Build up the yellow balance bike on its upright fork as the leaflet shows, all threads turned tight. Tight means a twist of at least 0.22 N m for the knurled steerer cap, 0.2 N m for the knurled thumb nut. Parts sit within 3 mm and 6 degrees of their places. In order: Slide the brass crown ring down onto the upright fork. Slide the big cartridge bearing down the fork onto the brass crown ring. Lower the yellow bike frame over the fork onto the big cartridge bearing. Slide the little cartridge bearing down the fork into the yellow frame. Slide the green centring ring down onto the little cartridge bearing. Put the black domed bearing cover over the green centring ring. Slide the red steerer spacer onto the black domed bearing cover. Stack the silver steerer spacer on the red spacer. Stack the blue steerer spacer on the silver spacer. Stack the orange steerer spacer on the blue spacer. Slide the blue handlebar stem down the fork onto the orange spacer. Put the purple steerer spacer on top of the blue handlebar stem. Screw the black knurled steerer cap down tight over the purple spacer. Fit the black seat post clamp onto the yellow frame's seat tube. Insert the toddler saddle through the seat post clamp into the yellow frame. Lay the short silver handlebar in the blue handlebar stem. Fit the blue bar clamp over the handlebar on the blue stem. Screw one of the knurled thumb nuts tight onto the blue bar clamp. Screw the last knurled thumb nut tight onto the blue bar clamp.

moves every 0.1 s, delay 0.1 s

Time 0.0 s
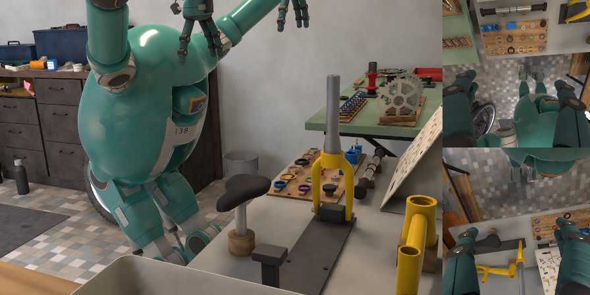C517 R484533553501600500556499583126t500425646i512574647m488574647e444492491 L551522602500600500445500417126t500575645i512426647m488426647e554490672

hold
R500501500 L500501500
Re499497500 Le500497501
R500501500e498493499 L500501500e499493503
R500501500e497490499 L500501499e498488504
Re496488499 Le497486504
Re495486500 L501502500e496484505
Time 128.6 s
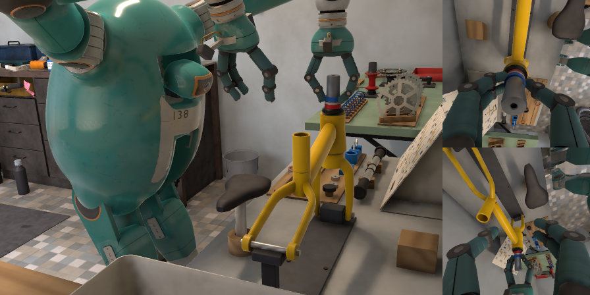C517 R512542465527593524434500575058t500462645i512537647m488537647e435493408 L558556504501600499408502538027t500522645i512478646m488477647e559489579

Lt500502500i500498500m500498500
Lt500503500i500497500m500497500
Lt500504500i500496500m500496500
Lt500506500i500494500m500495500
Li500496500
hold
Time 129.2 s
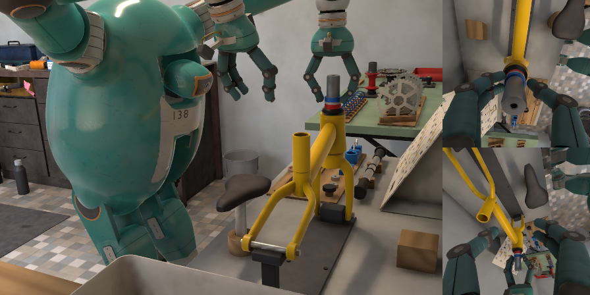C517 R512542465527593524434500575058t500462645i512537647m488537647e435493408 L558556504501600499408502538038t500528646i512473646m488472647e559489579

Li500499500
L500499501
L502493507
L505487515t500499500m500501500
L510491529t500496499i500503499m500504499e498493528
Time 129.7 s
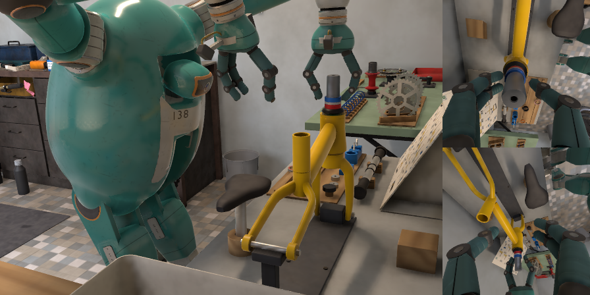C517 R512542465527593524434500575058t500462645i512537647m488537647e435493408 L559554506501600499408502538043t500531646i512471646m488470647e559489581

L514500542500499500500t500499500i500500501m500501500
L513511548500498500500i500501500m500501500
L511520549500497500500
L509525548501497500500
L509526547501497500500e490507541
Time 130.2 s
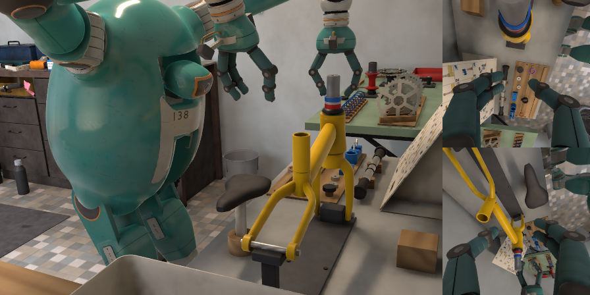C517 R512542465527593524434500575058t500462645i512537647m488537647e435493407 L567559530501600499406502535041t500529645i512472646m488472647e558490602

L509526547500497500500
L509525547500497500500
L510526548500497500500
L510526548500497500500
L509526547500497500500
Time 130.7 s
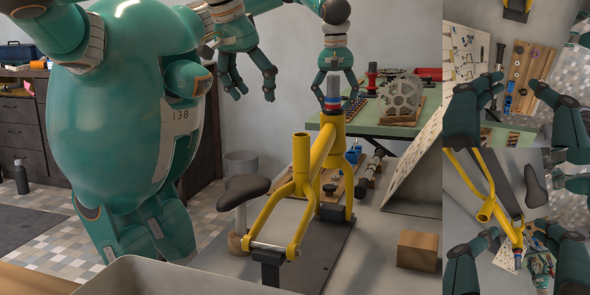C517 R512542465527593524434500575058t500462645i512537647m488537647e435493408 L572571554502600499405502530041t500529645i512472646m488472647e552495624

L509525547500497500500
L510525546500497500500
L510526547501496500500
L510526547501496500500
L510525547500497500500
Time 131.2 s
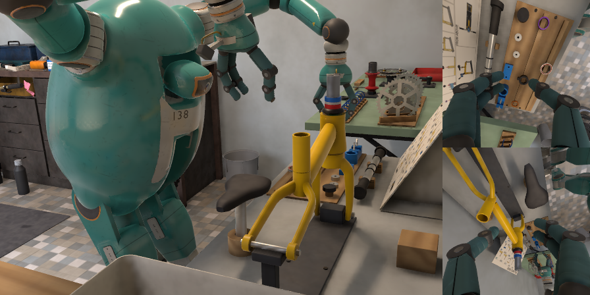C517 R512542465527593524434500575058t500462645i512537647m488537647e435493408 L579587582501600500403501523041t500529645i512472646m488472647e543499640

L509525547500497500500
L509526548500497499500
L510526548500497499500
L510526547500497500500
L510526548500496500500e498503502
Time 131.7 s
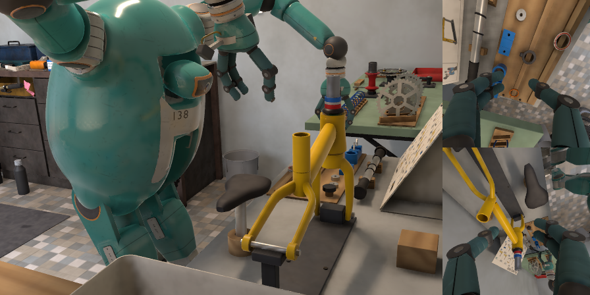C517 R512542465527593524434500575058t500462645i512537647m488537647e435493408 L584600606502600499402502519041t500529645i512472646m488472647e536501647

L510526547500496500500e502505500
L509528541500497499500e505509498
L506531534
L505528520500499500500
L503521508
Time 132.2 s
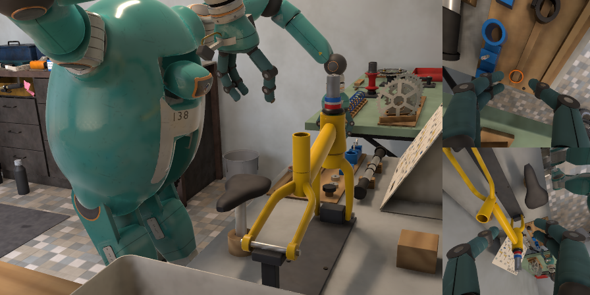C517 R512542465527593524434500575058t500462645i512537647m488537647e435493407 L590617630501600499401501513041t500529645i512472646m488472647e538505647

L500513502
hold
hold
hold
hold
L499509501
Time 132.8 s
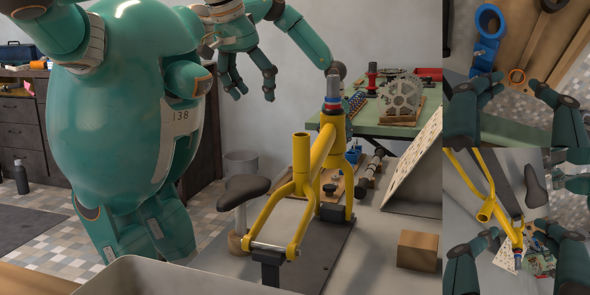C517 R512542465527593524434500575058t500462645i512537647m488537647e435493407 L591621631501600499401501513041t500529645i512472646m488472647e540509645

L498517503
L499519503
L500516500
L500510500
hold
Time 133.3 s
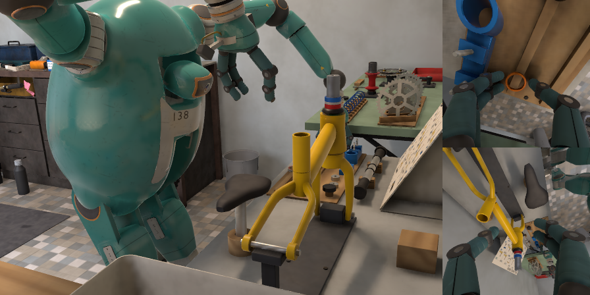C517 R512542465527593524434500575058t500462645i512537647m488537647e435493407 L590629632501600499401501513041t500529645i512472646m488472647e542513644

L500500500
Lt500496500i500504500m500504500
Lt500495500m500505500
Lt500495500i500505500m500505500
Lt500495500i500504500m500505500
Lt500499500i500501500m500501500
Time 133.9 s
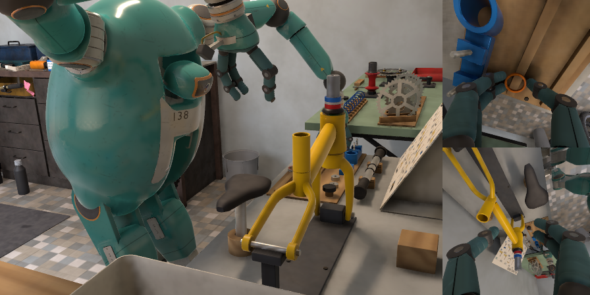C517 R512542465527593524434500575058t500462645i512537647m488537647e435493407 L590629632501600499401501513032t500525646i512476646m488476647e543514643

Lt500495498i500503499m500504498
Lt500490496i500507498m500508497
Lt500486495i500510497m500511497
hold
Lm500511497
hold
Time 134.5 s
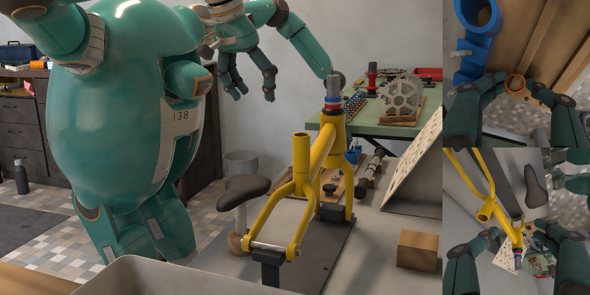C517 R512542465527593524434500575058t500462645i512537647m488537647e435493407 L590629632501600499401501513028t500523645i512478646m488477646e543514643

hold
L500488500
L500476498
L498468490
L496464479500501500500
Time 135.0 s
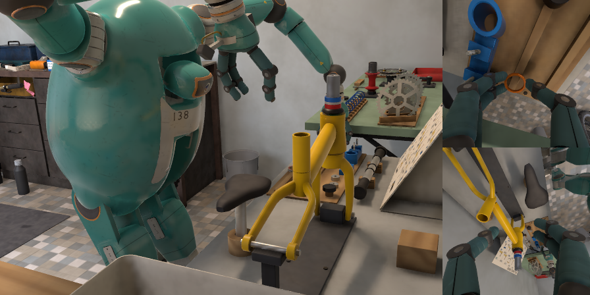C517 R512542465527593524434500575058t500462645i512537647m488537647e435493407 L590623631501600499401502513028t500523645i512478646m488478646e541510645

L494464469500502500500
L492466463500503500500
L492467460500503500500
L492467459500503500500
L492467459500502501500
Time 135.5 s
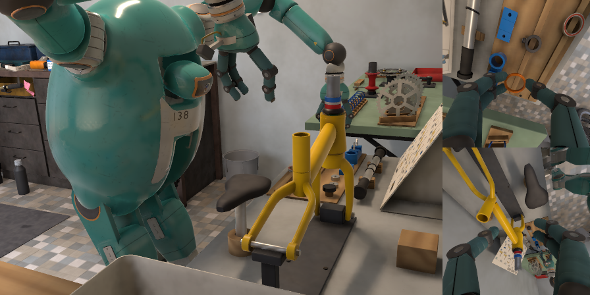C517 R512542465527593524434500575058t500462645i512537647m488537647e435493407 L586605615502600499401502516028t500523645i512478646m488478646e535502648

L492467460500502501500
L491467460500503501500e506493492
L491467459500503500500e508493491
L492467459500502500500e510494489
L492469460500502501500e512494487
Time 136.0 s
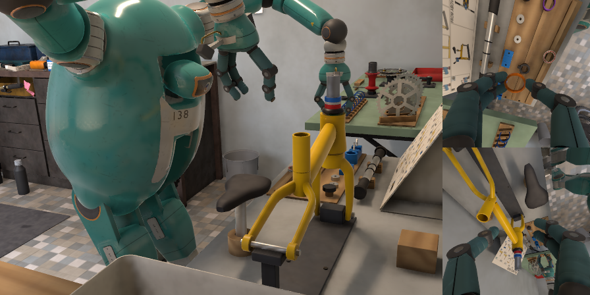C517 R512542465527593524434500575058t500462645i512537647m488537647e435493408 L580585590502600500402502521028t500523645i512478646m488478646e537498646

L492468460500503501500
L492467459500503500500
L492468460500502500500
L491467459500502500500
L492467459500503500500
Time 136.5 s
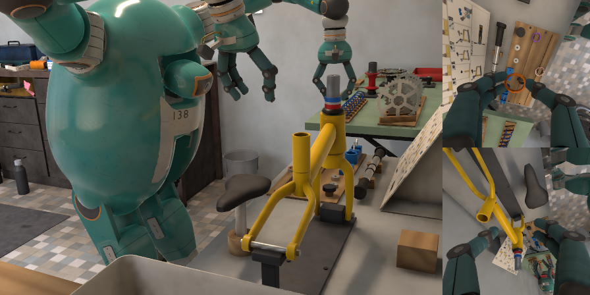C517 R512542465527593524434500575058t500462645i512537647m488537647e435493408 L576569570502600500403502525028t500523645i512478646m488478646e544494637

L492468460500503501500e515486473
L492468460500502501500
L492467460500502500500
L492467460500503500500
L492467459500503500500
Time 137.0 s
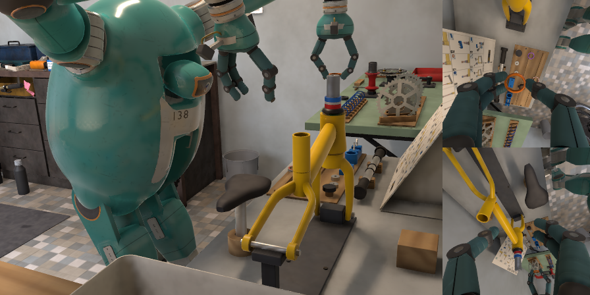C517 R512542465527593524434500575058t500462645i512537647m488537647e435493408 L569549546502600500405502530028t500523645i512478646m488478646e551488621

L492468459500502500500
L492470458500502500500
L491478455499503500500e505487457
L490488451499503500500e504490455
L491501452500503500500e504497454
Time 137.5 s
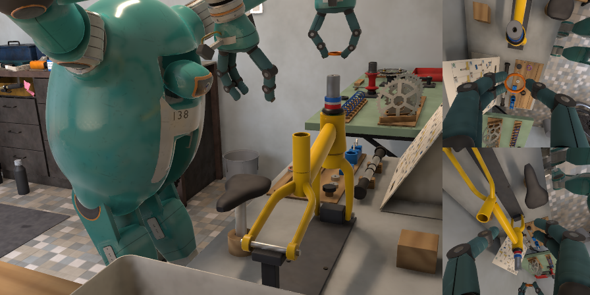C517 R512542465527593524434500575058t500462645i512537647m488537647e435493408 L564534522502600499406502535028t500523645i512478646m488478646e555481599

L491510455e503502457
L494515468499501500500
L497517482499501500500
L499511493
L500503498
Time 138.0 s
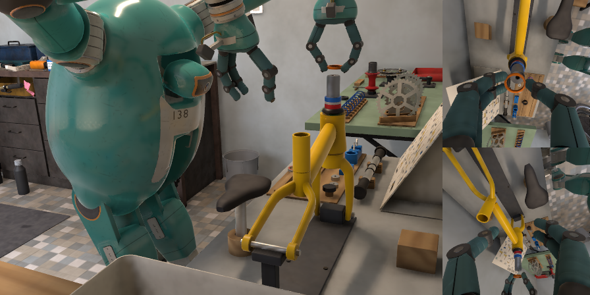C517 R512542465527593524434500575058t500462645i512537647m488537647e435492408 L560540504501600499407501538028t500523645i512478646m488478646e556482580

hold
hold
L498504501
L496509502
L497511501
L499512500
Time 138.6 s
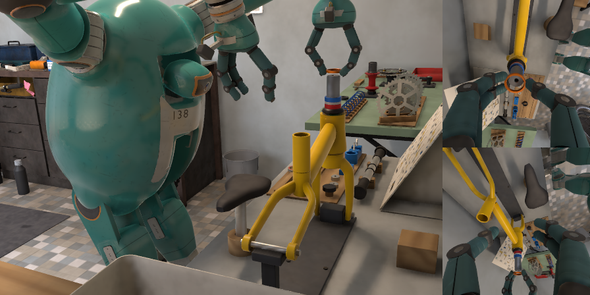C517 R512542465527593524434500575058t500462645i512537647m488537647e435492408 L559542504501600499407502538028t500523645i512478646m488478646e556483580

L500519500
L500525500
L500523500
L500517500
L500509500
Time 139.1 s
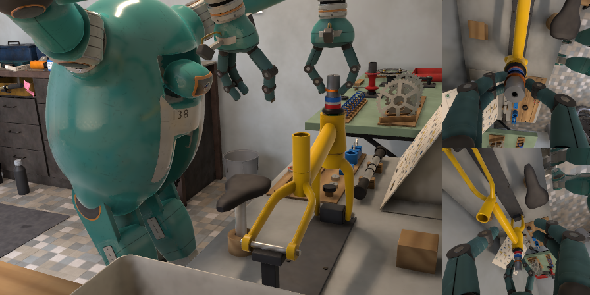C517 R512542465527593524434500575058t500462645i512537647m488537647e435493408 L559552504501600499407501538028t500522645i512478646m488478646e558488580

hold
hold
Lt500494499i500505499m500506499
Lt500501500i500501500m500501500
Lt500501500i500498500m500498500
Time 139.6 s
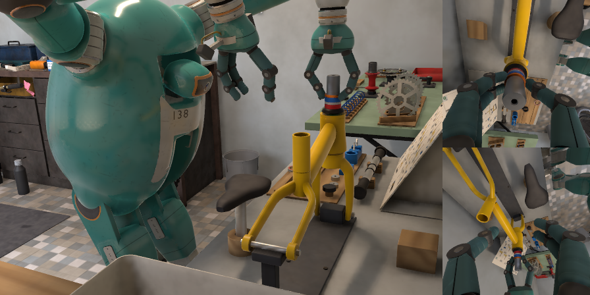C517 R512542465527593524434500575058t500462645i512537647m488537647e435492408 L559554504501600499407502538028t500523645i512478646m488477646e559489579

Lt500502500i500497500m500497500
Lt500503500i500496500m500496500
Lt500505500i500495500m500495500
Lt500505500
hold
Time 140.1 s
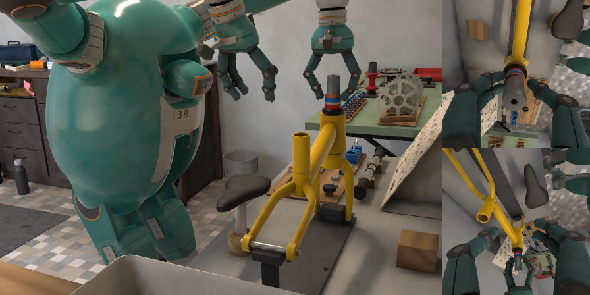C517 R512542465527593524434500575058t500462645i512537647m488537647e435493408 L559555505501600499407502538038t500528645i512473646m488472647e559489579

Li500498500
Lm500499500
L501496504
L504489512
L509488524500497500500e497490523
L514495538500492500500
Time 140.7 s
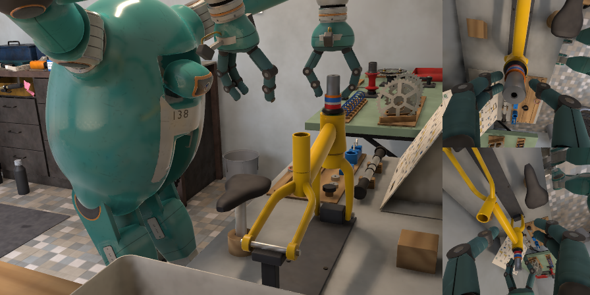C517 R512542465527593524434500575058t500462645i512537647m488537647e435493408 L559552507501600499407502538043t500530645i512470646m488470647e559488582

L516506545500484500500
L515515543500475500500
L514520539501469501500
L513521538501467501500
L512522538500468500500
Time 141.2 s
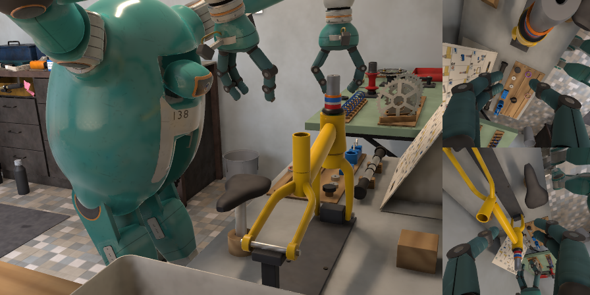C517 R512542465527593524434500575058t500462645i512537647m488537647e435493408 L567555526502600499400502509043t500530645i512470646m488470647e558488602

L513522538500468500500e492505529
L513521538501467501500e491503526
L513520537501467500500
L513521538500467500500
L513523538500468500500
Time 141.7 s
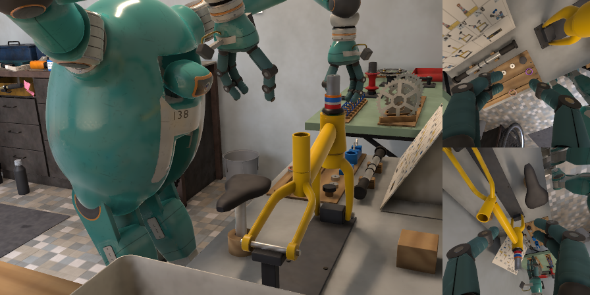C517 R512542465527593524434500575058t500462645i512537647m488537647e435492408 L576568549501600501418501443043t500530645i512470646m488470647e554491618

L514521538500468500500
L514521538500467500500
L513521538500467500500
L513521538500467500500
L513521538500468500500
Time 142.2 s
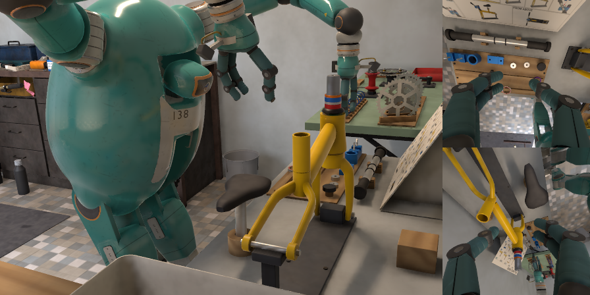C517 R512542465527593524434500575058t500462645i512537647m488537647e435493408 L584580570500600501467501406043t500530645i512470646m488470647e549496631

L513522538500467500500e492504512
L513522538500467500500e494504509
L514520537500468500500e495503507
L513521539500468500500e495505507
L513520538500468500500
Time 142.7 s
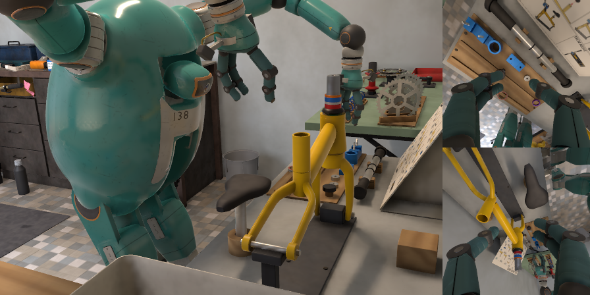C517 R512542465527593524434500575058t500462645i512537647m488537647e435493407 L592592591499600500528501404043t500530645i512470646m488470647e545499637

L513523538500467501500
L514522538500467500500
L513523536501470500500
L511525533501473500500
L508526523500480499500
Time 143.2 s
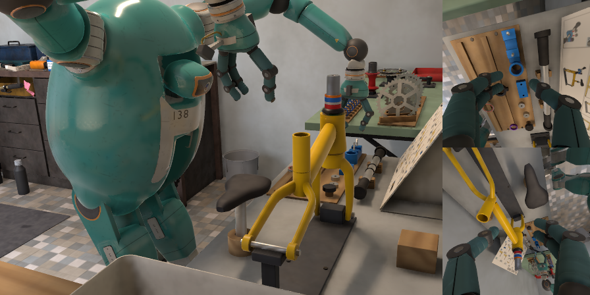C517 R512542465527593524434500575058t500462645i512537647m488537647e435493408 L600604612499600500578501438043t500530645i512470646m488470647e545504639

L504525512500489499500
L501519503
L500509500
hold
L500499501500500500500
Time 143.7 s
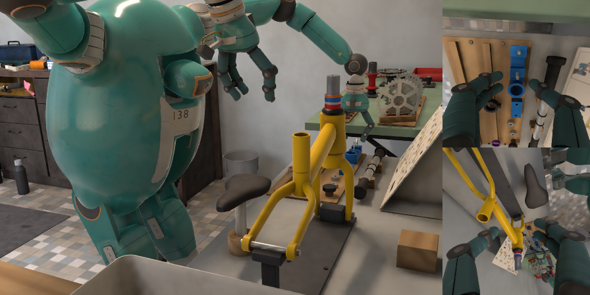C517 R512542465527593524434500575058t500462645i512537647m488537647e435493408 L602615618500600500589500454043t500530645i512470646m488470647e547509637

hold
L500500500
L500506499
L500516499
L500523499
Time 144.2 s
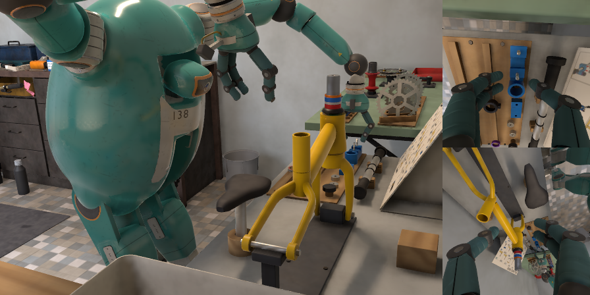C517 R512542465527593524434500575058t500462645i512537647m488537647e435493408 L602616618500600500589500454043t500530645i512470646m488470647e548510637

L501523499
L501520500
L500517500
L499512500e505505494
L500505500
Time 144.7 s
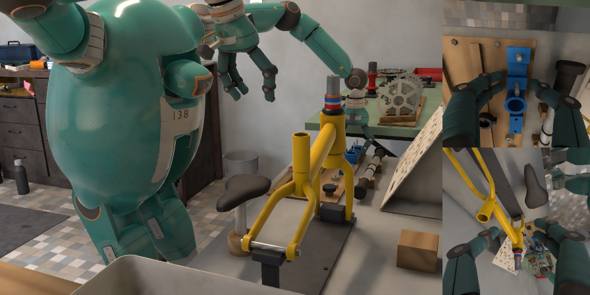C517 R512542465527593524434500575058t500462645i512537647m488537647e435493408 L603626618499600500589500454043t500530645i512470646m488470647e551517633

hold
hold
Lt500492500i500508500m500508500
Lt500489500i500511500m500512500
Lt500489500i500511500m500512500
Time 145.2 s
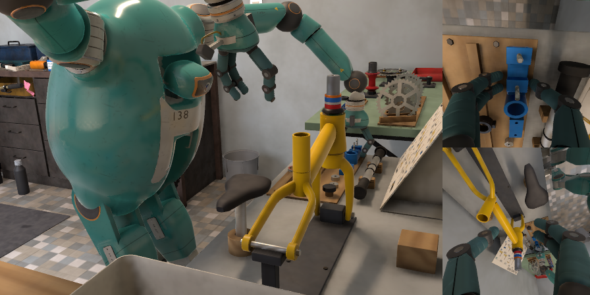C517 R512542465527593524434500575058t500462645i512537647m488537647e435493408 L603628618500600500589500454041t500529645i512471646m488471647e551517632

Lt500498499i500501499m500502499
Lt500485494i500509497m500510496
Lt500472486i500519492m500520491
Lt500468483i500524490m500525489
Li500524490
